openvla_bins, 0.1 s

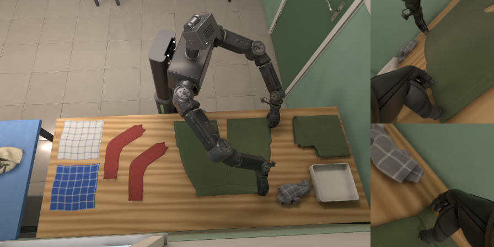R 439 365 1369, 0 38 93, 25 90 -37, 51, tips 13 7 104, 18 71 106, 4 71 105, -10 71 102, -23 74 91. L 536 -12 1527, 0 38 93, -4 -92 38, 51, tips 12 -8 105, 18 -71 105, 4 -72 105, -10 -72 102, -23 -74 91. Base. Camera 2217, 0 -38 -92

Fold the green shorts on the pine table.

128 128 129 128 128 128 162 128 128 128 128 128 128 128 128 128 128 128 128 128 128 128 128 128 129 128 128 128 161 128 128 128 128 128 128 128 128 128 128 128 128 128 128 128 128 128 128
